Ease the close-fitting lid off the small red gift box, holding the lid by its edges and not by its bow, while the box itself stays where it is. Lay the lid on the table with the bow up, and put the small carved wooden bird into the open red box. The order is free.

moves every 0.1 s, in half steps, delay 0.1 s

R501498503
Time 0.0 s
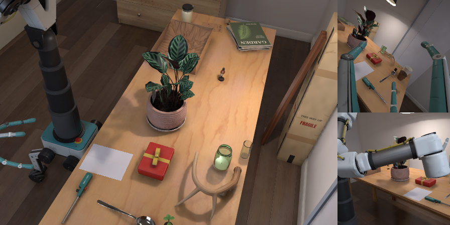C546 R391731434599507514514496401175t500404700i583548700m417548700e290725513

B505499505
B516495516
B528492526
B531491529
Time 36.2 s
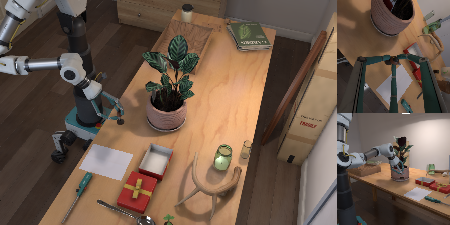C546 R456781514563577492514479403022t500483699i515509699m485509699e322729542

Rt500502499 B503478499
B502487499
hold
Rt500502500
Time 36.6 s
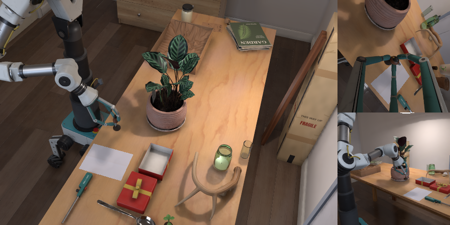C546 R453781506563577492513479403022t500483699i515509699m485509699e319729532

hold
hold
Ri494498498
hold
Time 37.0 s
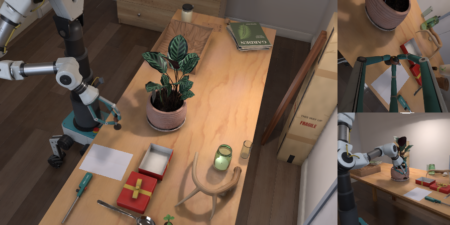C546 R454781507563577491513478403022t500483699i515509699m485509699e319729532

hold
hold
hold
hold
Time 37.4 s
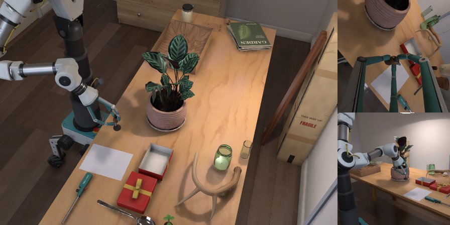C546 R453781506563577492513479403022t500483699i515509699m485509699e319728532

R519498488
R540498470500498500500
R567498447
R583498434
R596498426
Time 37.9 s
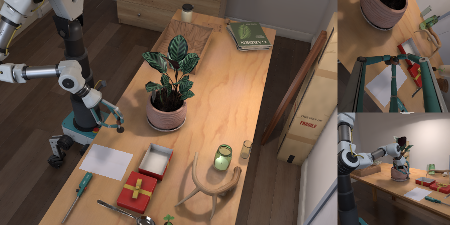C546 R459781502563577492514478403022t500483699i515509699m485509699e325730527

R602500421
R606502423500498500500
R609504424t500503499i493497498m507498498
R611504431t500504499i492497498
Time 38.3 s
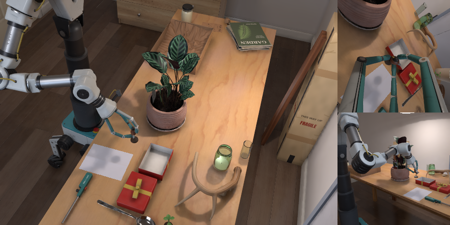C546 R476782488563577493515479403022t500483699i515509699m485509699e343732516

R607510438m508497498
R585530456
R559554472
R529570489
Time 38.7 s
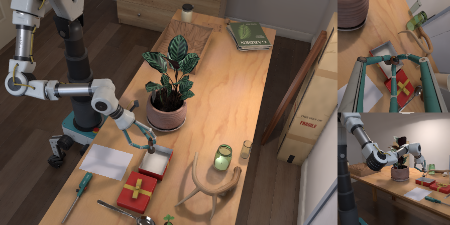C546 R496786476563578493515479403021t500484699i515509699m485509699e366735511

R510572497
R501564503
R499554502
R499540502
